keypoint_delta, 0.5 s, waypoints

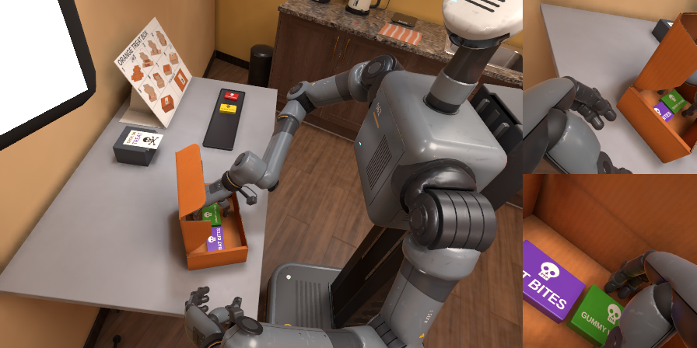R -62 785 543, -1 100 0, -98 -1 -21, 73, tips 17 1 123, 27 89 125, 6 94 124, -16 90 121. L -8 677 248, 38 59 71, 92 -29 -25, 60, tips 17 -8 124, 27 -85 125, 6 -85 124, -16 -85 121. Base. Camera 804, 9 73 68, 99 -12 0

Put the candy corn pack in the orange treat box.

R521419505495499500504499502t500502500i500500500m500497500r500500500 L500500500496501501504498499t500500500i500500500r500500500 B500500500
